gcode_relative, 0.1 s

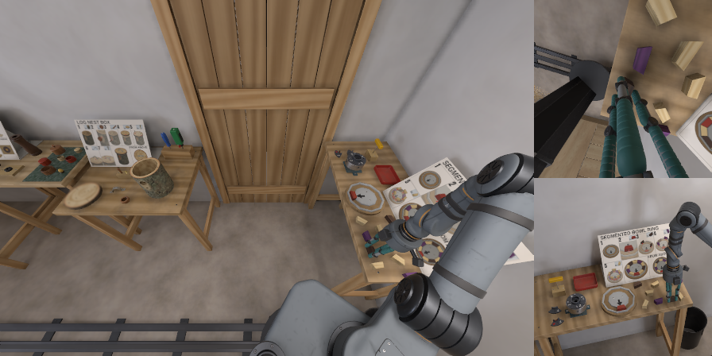R 453 -19 35, -8 13 -99, 99 8 -7, 32. Base. Camera 3 211 822, 52 35 -78, 57 -82 0

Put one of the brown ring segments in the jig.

G91 G1 X3.2 Y1.3 Z18.2 A-0.6 B0.2 C-1.5 S23.4
